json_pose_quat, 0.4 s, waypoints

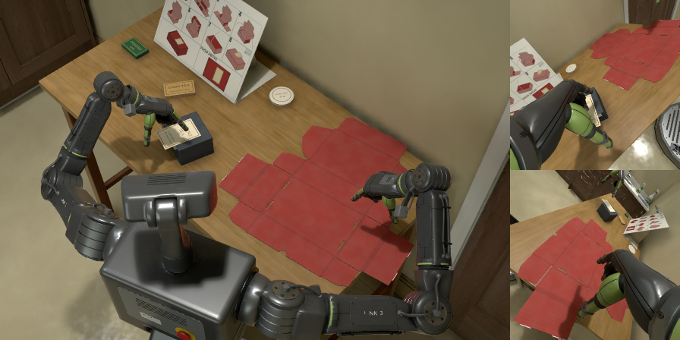R 445 -308 156, 0 1 -100, 18 98 1, 72, tips 15 -12 123, 15 106 124, 6 43 75, -10 40 66, -21 39 60. L 447 296 153, -15 -21 -96, -78 62 -2, 72, tips 15 12 123, 15 -105 124, 6 -44 74, -10 -40 66, -21 -39 60. Base. Camera -481 -414 1497, 54 26 -80, 41 -91 -1
{"right": {"position": [0.445, -0.308, 0.156], "rotation": [0.002, 0.092, 0.996, 0.003], "gripper": 0.072, "thumb": [0.015, -0.012, 0.123], "index": [0.015, 0.106, 0.124], "middle": [0.006, 0.043, 0.075], "ring": [-0.010, 0.040, 0.066], "little": [-0.021, 0.039, 0.060]}, "left": {"position": [0.447, 0.296, 0.153], "rotation": [0.116, 0.430, -0.893, 0.064], "gripper": 0.072, "thumb": [0.015, 0.012, 0.123], "index": [0.015, -0.105, 0.124], "middle": [0.006, -0.044, 0.074], "ring": [-0.010, -0.040, 0.066], "little": [-0.021, -0.039, 0.060]}, "base": [0.000, 0.000, 0.000]}

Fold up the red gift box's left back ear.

{"right": {"position": [0.445, -0.308, 0.155], "rotation": [0.002, 0.092, 0.996, 0.004], "index": [0.016, 0.106, 0.124]}, "left": {"position": [0.488, 0.170, 0.146], "rotation": [0.097, 0.192, -0.974, 0.072], "index": [0.016, -0.106, 0.124], "little": [-0.021, -0.039, 0.059]}}
